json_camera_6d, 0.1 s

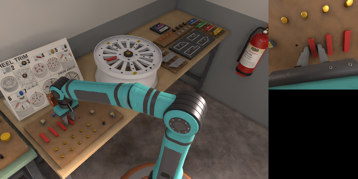R -335 153 1101, -8 71 70, -65 50 -58, 28. Base. Camera 919, 8 -71 -70
{"arm": {"position": [-0.335, 0.153, 1.101], "rotation": [0.759, 0.498, -0.419, -0.647, 0.498, -0.578], "gripper": 0.028}, "base": [0.000, 0.000, 0.000]}

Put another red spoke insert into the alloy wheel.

{"arm": {"position": [-0.336, 0.154, 1.101], "rotation": [0.758, 0.498, -0.422, -0.648, 0.498, -0.577], "gripper": 0.000}, "base": [0.000, 0.000, 0.000]}
